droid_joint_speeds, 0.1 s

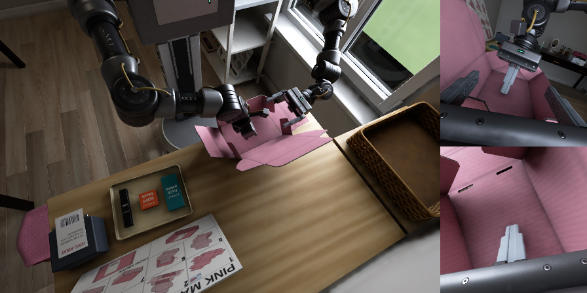R joints 76 3 -101 86 -48 -12 -95, 490 110 18, 8 47 -88, 99 -15 1, 0. L joints 55 57 -93 90 -1 51 -122, 485 205 95, 5 -100 -8, -99 -6 10, 110. Torso joints 734. Base. Camera 796 -209 720, -38 22 -90, 42 91 4

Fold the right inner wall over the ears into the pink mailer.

[0.00, 0.00, 0.00, 0.00, 0.00, 0.00, 0.00, 1.00, -0.06, 0.11, -0.02, 0.21, 0.02, -0.11, -0.06, 0.00, 0.000, 0.000, 0.000, 0.00]
